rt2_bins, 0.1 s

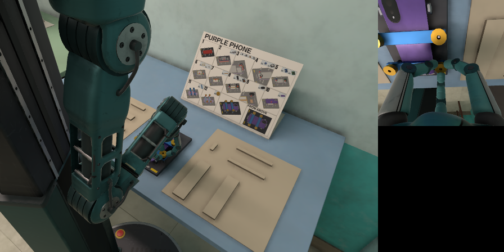R 139 195 53, 0 0 -100, 43 -90 0, 18, tips 0 -16 151, 14 8 151, -17 10 152. Base. Camera 212 -382 719, 0 73 -68, 100 5 6

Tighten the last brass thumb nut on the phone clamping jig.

0 128 128 128 128 128 128 225 128 128 128 130 128 128 126 128 128 128 128 128
